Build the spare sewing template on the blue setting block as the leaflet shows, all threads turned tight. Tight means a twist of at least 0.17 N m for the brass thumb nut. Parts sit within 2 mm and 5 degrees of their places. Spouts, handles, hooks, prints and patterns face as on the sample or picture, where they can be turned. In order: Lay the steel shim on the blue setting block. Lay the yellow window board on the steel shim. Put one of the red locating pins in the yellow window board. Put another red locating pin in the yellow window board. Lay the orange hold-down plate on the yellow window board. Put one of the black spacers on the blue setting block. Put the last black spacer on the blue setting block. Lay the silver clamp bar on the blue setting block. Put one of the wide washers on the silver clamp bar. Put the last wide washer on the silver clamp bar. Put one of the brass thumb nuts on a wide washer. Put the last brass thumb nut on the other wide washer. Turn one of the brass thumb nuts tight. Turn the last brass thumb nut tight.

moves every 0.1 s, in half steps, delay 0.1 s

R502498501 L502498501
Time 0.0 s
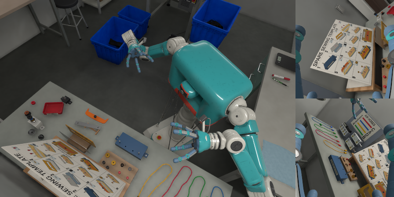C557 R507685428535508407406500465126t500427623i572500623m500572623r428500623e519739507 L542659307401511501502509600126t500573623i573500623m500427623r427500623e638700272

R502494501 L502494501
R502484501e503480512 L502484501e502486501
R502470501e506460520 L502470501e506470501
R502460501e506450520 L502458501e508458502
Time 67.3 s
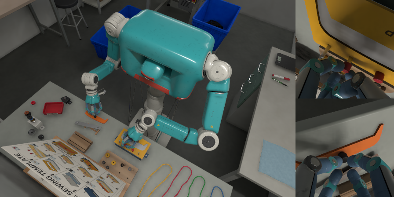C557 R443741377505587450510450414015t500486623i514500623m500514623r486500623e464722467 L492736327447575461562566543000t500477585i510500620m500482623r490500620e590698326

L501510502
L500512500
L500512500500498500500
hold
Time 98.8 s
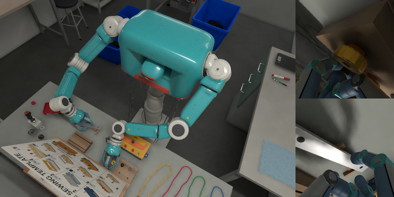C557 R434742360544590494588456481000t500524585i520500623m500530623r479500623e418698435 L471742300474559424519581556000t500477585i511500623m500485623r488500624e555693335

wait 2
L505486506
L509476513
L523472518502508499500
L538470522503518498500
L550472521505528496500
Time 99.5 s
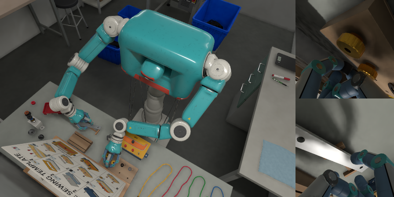C557 R434742360544590494588456481000t500523585i520500623m500530623r479500623e418698435 L474738303471560425522580555000t500477585i511500623m500485623r488500624e562694331

L556478519505534496500e587490449
L557480518503536498500e588484451
L557480520503536498500e588480458
L557480520503536498500e586476465
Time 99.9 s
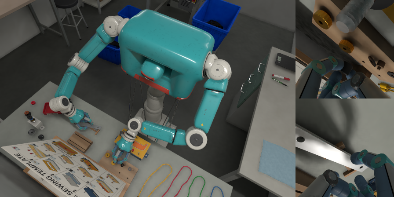C557 R434742360544590494588456481000t500524585i520500623m500530623r479500623e418698435 L486733307455563437538578550000t500477586i511500623m500485623r488500624e581691321

L556480519503536500500e584470469
L556480519501536502500
L556480519500536503500
L555480517498536501500
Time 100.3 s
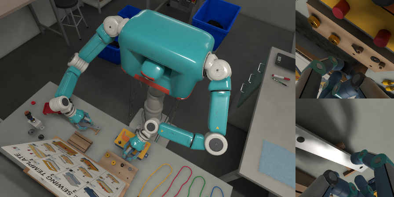C557 R434742360544590494588456481000t500524585i520500623m500530623r479500623e418698435 L497730312440563452550577539000t500477585i511500623m500485623r488500624e600684315

L555482517498536501500
L552484517498536504500
L546490516497534507500
L530500510498528504500
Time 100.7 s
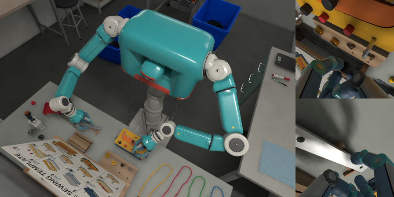C557 R434742360544590494588456481000t500524585i520500623m500530623r479500623e418698435 L508727316428561469557579524000t500477585i511500623m500485623r488500624e616675313

L514510505498520504500
R498498501 L504508499
L503502500
L501498502500500500500
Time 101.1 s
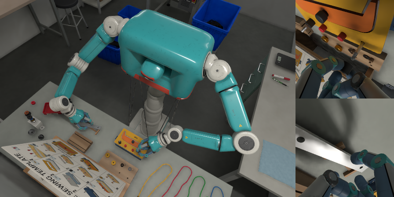C557 R434742360544590494588456481000t500524585i520500623m500530623r479500623e418698435 L511728317423559477557581516000t500477585i511500623m500485623r488500624e619673314

hold
hold
L500500500498500504500
L503502500497500507500
L504504502496500508500
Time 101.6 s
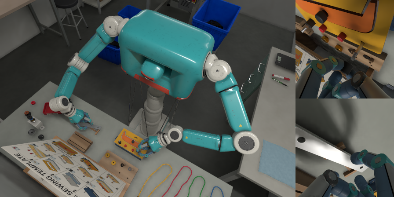C557 R434742360544590494588456481000t500523585i520500623m500530623r479500623e418698435 L511729317422558477556582515000t500477585i511500623m500485623r488500624e620675315

L502502503496500508500
L501500502497500507500
L501498502
hold
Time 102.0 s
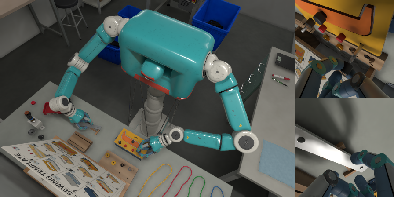C557 R434742360544590494588456481000t500524585i520500623m500530623r479500623e418698435 L512729317419553476552584514000t500477585i511500623m500485623r488500624e622678317

hold
hold
L500498503500500497500
L498498501503500493500
L498498501504500492500e483478483
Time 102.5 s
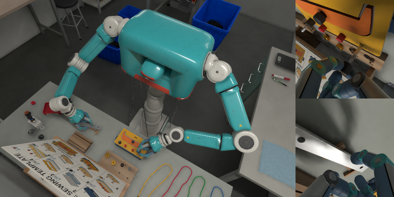C557 R434742360544590494588456481000t500524585i520500623m500530623r479500623e418698435 L511729317420555476553584514000t500477585i511500623m500485623r488500624e621677316

L500498500503500493500
L501502502501500494500
L501506502
L501508502
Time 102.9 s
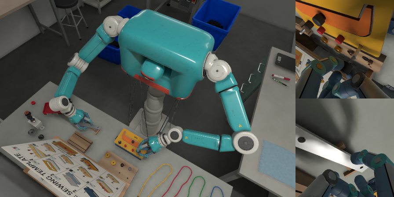C557 R434742360544590494588456481000t500524585i520500623m500530623r479500623e418697435 L511730317422559477557581515000t500477586i511500623m500485623r488500624e619674314

L501510502
L500510503
L500510503
L501510502
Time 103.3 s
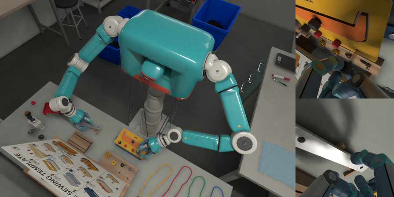C557 R434742360544590494588456481000t500524585i520500623m500530623r479500623e418697435 L511733317423559477557581515000t500477585i511500623m500485623r488500624e619676315

L501510502
L501510502
L501496502
hold
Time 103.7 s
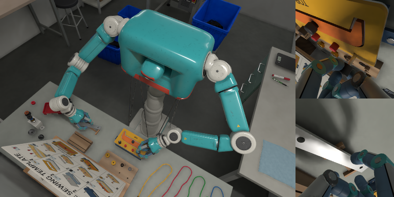C557 R434742360544590494588456481000t500523585i520500623m500530623r479500623e418697435 L511735317423559477557581515000t500477586i510500623m500485623r488500624e619677316

hold
hold
hold
hold
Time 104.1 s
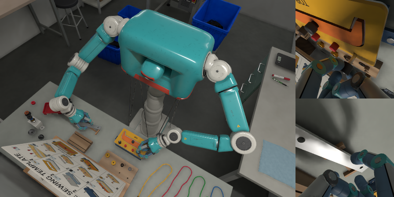C557 R434742360544590494588456481000t500524585i520500623m500530623r479500623e418697435 L511734317423559477557581515000t500477585i510500623m500485623r488500624e619677315

L501496502498500501500
L501496502496500505500
L502498503495500506500
L504498502494500505500
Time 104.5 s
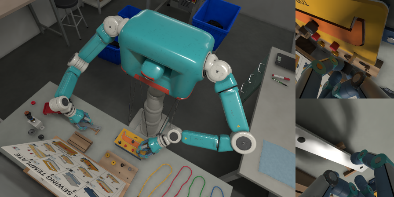C557 R434742360544590494588456481000t500524585i520500623m500530623r479500623e418697435 L511733317421557476555582514000t500477585i510500623m500485623r488500624e620679317

L501500502495500504500
L501504502
L501508502
L501510502
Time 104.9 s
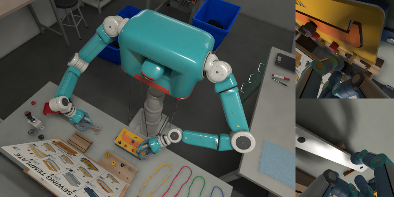C557 R434742360544590494588456481000t500524585i520500623m500530623r479500623e418697435 L511734317420554474553584512000t500477586i510500623m500485623r488500624e621681318

L501510502
L501510502
L501510502m500502499
L501508502m500504498
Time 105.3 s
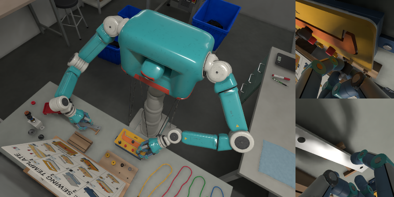C557 R434742360544590494588456481000t500524585i520500623m500530623r479500623e418697435 L511737317420554474553584512000t500477585i510500623m500483624r488500624e621683319

Lm500505498
Lm500507497
Lm500508497
Lm500509496
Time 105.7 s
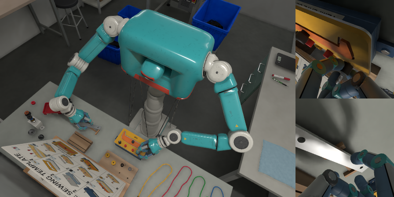C557 R434742360544590494588456481000t500524585i520500623m500530623r479500623e418697435 L511738317420554474553584512000t500477585i510500623m500484623r488500624e620683320

Li504500500m500497500r498500500
L504500502i507500500m500495500r496500500
Li509500499m500493500r496500499
Li507500500
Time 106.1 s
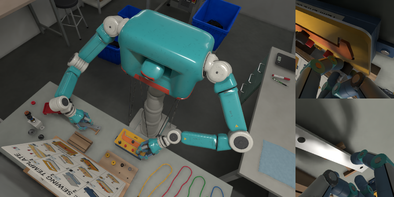C557 R434742360544590494588456481000t500524585i520500623m500530623r479500623e418697435 L511738317420555474554584512000t500477585i514500623m500480624r485500624e621683320

Li500500501m500499500r501500500
Li497500501m500503500
Lm500504500
hold
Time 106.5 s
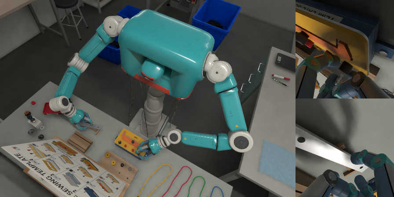C557 R434742360544590494588456481000t500523585i520500623m500530623r479500623e418697435 L511738317420555474553584512000t500477585i516500624m500479624r485500624e621683320

Lm500504500
Lm500505499
Lm500506498
Lm500507497
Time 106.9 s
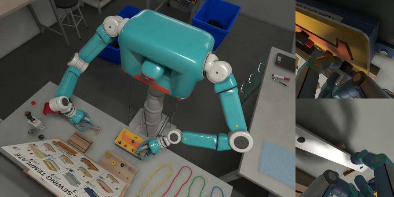C557 R434742360544590494588456481000t500524585i520500623m500530623r479500623e418697435 L511738317420554474553584512000t500477585i515500623m500481624r485500624e621683320

hold
Lm500506497
Lm500505497
Lm500504498
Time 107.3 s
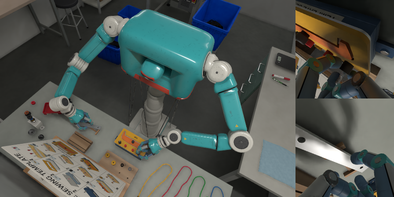C557 R434742360544590494588456481000t500524585i520500623m500530623r479500623e418697435 L511738317420555474553584512000t500477585i515500623m500483623r485500624e621683320

R503500500 Lm500502498
R507508500 Lm500501499
R510514500 Lm500501499
R510516500500498500500 Lm500501500
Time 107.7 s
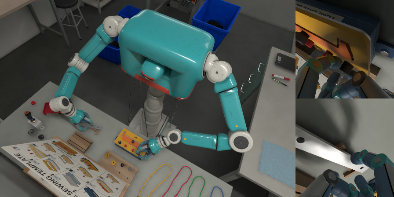C557 R435744359544590494588456481000t500524585i520500623m500530623r479500623e419698435 L511738317420555474554584512000t500477585i515500623m500482623r485500624e621683320

R510514500 L501496502
R510512500 Lm500502501
R507508500 Lm500503501
hold
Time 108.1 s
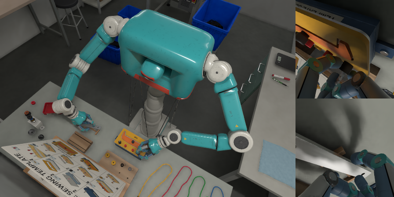C557 R437747359544590495588456481000t500524585i520500623m500530623r479500623e420699434 L511738317420555474554584512000t500477585i515500623m500481624r485500624e621683320

Lm500504499
Lm500504498
Lm500503497
Lm500501497
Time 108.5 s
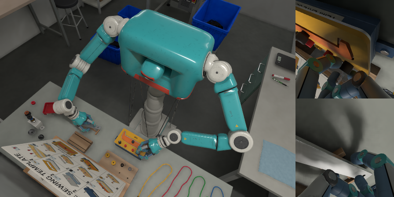C557 R437747359544590495588456481000t500524585i520500623m500530623r479500623e420699434 L511738317420555474553584512000t500477585i515500623m500483624r485500624e621683320

Lm500500497
Lm500500498
Lm500500499
Ri490500500r510500500 Lm500500501
